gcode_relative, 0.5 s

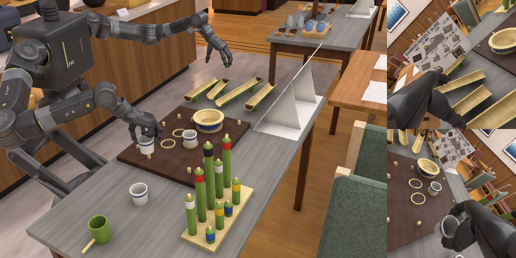R 502 -292 150, 0 -1 -100, 88 47 -1, 49, tips 15 13 124, 23 76 126, 6 77 126, -10 41 57, -21 41 52. L 610 353 175, 0 0 -100, -93 36 0, 96, tips 15 12 123, 21 -106 124, 4 -106 125, -13 -107 122, -28 -104 102. Base. Camera 961 -1163 801, -26 80 -54, 96 27 -6

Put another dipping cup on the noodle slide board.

T1 G91 G1 X17.1 Y124.5 Z-24.6 A0.1 B-0.1 C-1.3 S34.1
T1 M100 (ring) -0.9 0.7 -0.8
T1 M100 (little) -0.6 1.7 -1.5
T2 G91 G1 X0.1 Y0.8 Z-0.4
